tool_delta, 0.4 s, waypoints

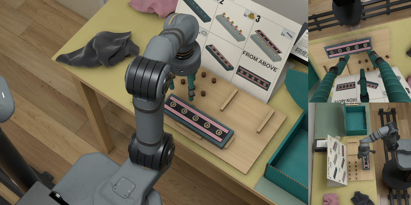R -17 1360 834, 0 100 1, -99 0 12, 68. Camera 2362, -7 86 50, 100 8 0

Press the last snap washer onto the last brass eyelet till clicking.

R499493491501501500504
